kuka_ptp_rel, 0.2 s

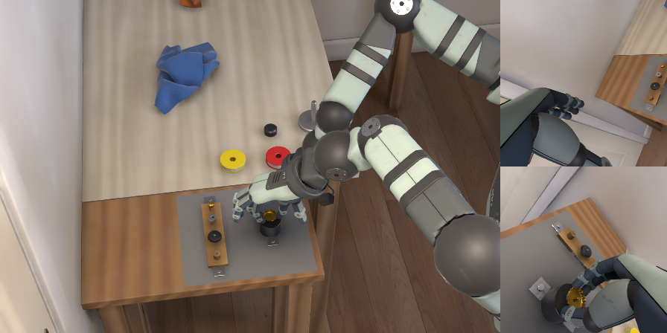R joints 114 19 45 107 31 20 -30, 526 -64 47, 0 0 -100, 93 37 0, 23, tips 13 21 105, 20 56 105, 5 57 105, -9 35 51. L joints 157 26 53 114 59 -16 -7, 478 129 319, 0 0 -100, -100 0 0, 81, tips 13 10 103, 18 -89 104, 3 -89 105, -11 -90 102. Torso joints 714. Base. Camera 309 871 1327, 17 -63 -76, -97 -24 -2

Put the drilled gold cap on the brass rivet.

R: PTP_REL {A1 -0.26, A2 -0.09, A3 -0.13, A4 -0.17, A5 -0.21, A6 0.15, A7 -0.12}
R: GRIP(7.6)
